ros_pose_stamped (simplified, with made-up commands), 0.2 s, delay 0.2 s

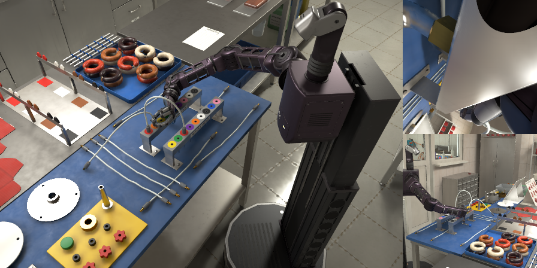R 548 -187 117, 79 58 -19, -58 81 4, 16, tips 10 24 104, 20 52 106, 8 53 104, -9 36 47, -18 36 43. Base. Camera 447 786 1077, -5 -68 -73, -100 8 0
pose: {position: {x: 0.5479, y: -0.1866, z: 0.1171}, orientation: {x: -0.226, y: 0.736, z: 0.209, w: 0.602}}
gripper: {position: 0.0159}
thumb: {thumb_x: 0.0098, thumb_y: 0.0243, thumb_z: 0.1044}
index: {index_x: 0.0198, index_y: 0.0523, index_z: 0.1058}
middle: {middle_x: 0.0084, middle_y: 0.0534, middle_z: 0.1041}
ring: {ring_x: -0.0086, ring_y: 0.0362, ring_z: 0.0472}
little: {little_x: -0.0184, little_y: 0.0355, little_z: 0.0430}
base: {forward: 0.0000, left: 0.0000, turn_left: 0.000}

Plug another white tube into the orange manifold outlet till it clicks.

pose: {position: {x: 0.5492, y: -0.1867, z: 0.1199}, orientation: {x: -0.226, y: 0.736, z: 0.208, w: 0.603}}
gripper: {position: 0.0205}
thumb: {thumb_x: 0.0123, thumb_y: 0.0229, thumb_z: 0.1044}
index: {index_x: 0.0201, index_y: 0.0562, index_z: 0.1059}
middle: {middle_x: 0.0057, middle_y: 0.0557, middle_z: 0.1054}
ring: {ring_x: -0.0085, ring_y: 0.0337, ring_z: 0.0536}
little: {little_x: -0.0184, little_y: 0.0330, little_z: 0.0474}
